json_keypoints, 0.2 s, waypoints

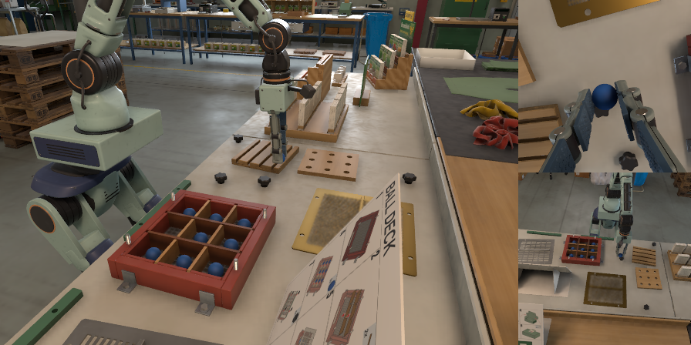R 496 79 121, 6 3 -100, 0 -100 -3, 28. Base. Camera 714 -733 500, -28 84 -46, 95 32 0
{"arm": {"points": [489.2, 75.3, 241.2, 495.9, 103.2, 122.2, 496.0, 55.1, 120.7]}, "base": [0.0, 0.0, 0.000]}

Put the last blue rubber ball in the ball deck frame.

{"arm": {"points": [460.7, 23.8, 241.3, 465.6, 47.4, 121.8, 465.7, 4.8, 121.0]}}
